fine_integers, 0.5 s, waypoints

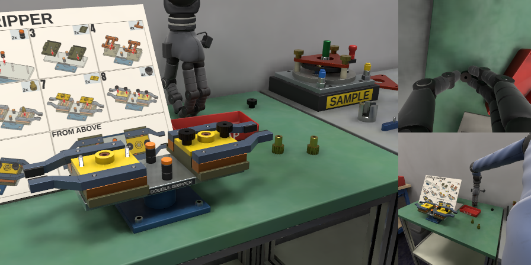R 909 -176 23, 0 0 -100, -100 9 0, 14, tips 0 -20 177, 15 17 178, -15 17 178. Camera 179 495 362, 66 -65 -38, -70 -71 0
90942,-17555,2252,21200,-23137,16,1393,0,-1953,17662,1517,1699,17759,-1517,1683,17847

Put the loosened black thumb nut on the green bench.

90989,-17509,3036,21189,-23131,19,2227,0,-2422,17687,1517,2237,17761,-1517,2156,17873
